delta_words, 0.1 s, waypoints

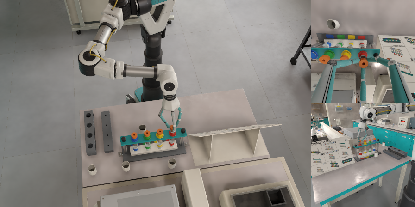R 98 1404 796, 11 96 -26, 94 -18 -29, 24, tips 0 -18 198, 17 10 199, -15 9 199. Base. Camera 1624, 1 83 56, 100 -1 0

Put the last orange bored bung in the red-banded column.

R left 1 down 8 near 1 tipright 1 close 14t500513496i482490494m519490493 B500499500
